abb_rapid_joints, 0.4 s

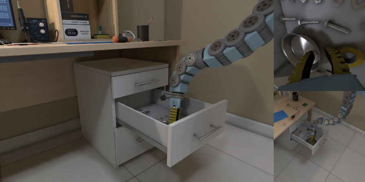R joints -17 -1 -18 17 -20 -27 -31, 236 345 24, -31 21 -93, 76 -53 -37, 35. Torso joints 75. Base. Camera -535 631 446, 95 -13 -28, -14 -99 -2
MoveAbsJ [-16.7,-1.0,-18.5,17.5,-19.7,-27.3,-30.9], vmax, fine, tool0;
g_MoveTo 34.9;
Set_torso [74.5];
Set_base [0.0,0.0,0.0];

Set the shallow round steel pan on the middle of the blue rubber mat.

MoveAbsJ [-16.5,-1.1,-18.4,17.6,-19.2,-27.3,-31.5], vmax, fine, tool0;
g_MoveTo 1.3;
